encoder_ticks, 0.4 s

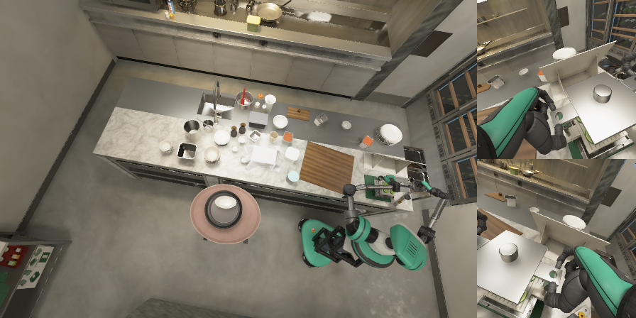R joints 70 29 -28 67 66 -86 9, 624 -191 289, -11 35 -93, 95 31 0, 16, tips 21 25 107, 21 67 109, 6 45 63, -10 43 56, -22 42 51. L joints 83 27 -64 97 50 -89 86, 557 10 293, 11 -35 -93, -95 -30 0, 16, tips 16 -25 107, 17 -67 108, 6 -45 63, -10 -43 56, -22 -42 51. Torso joints 376. Base. Camera -501 1041 1925, 35 13 -93, 46 -88 5
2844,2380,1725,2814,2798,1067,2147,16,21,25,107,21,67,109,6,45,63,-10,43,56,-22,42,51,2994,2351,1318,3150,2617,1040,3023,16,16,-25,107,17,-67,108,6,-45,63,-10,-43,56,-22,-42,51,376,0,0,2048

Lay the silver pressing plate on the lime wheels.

2770,2391,1728,2848,2791,1115,2136,0,24,45,98,21,47,97,6,45,63,-10,43,56,-22,42,51,2935,2369,1294,3177,2568,1084,3044,1,19,-44,98,21,-47,98,6,-45,63,-10,-44,55,-21,-41,52,376,0,0,2048
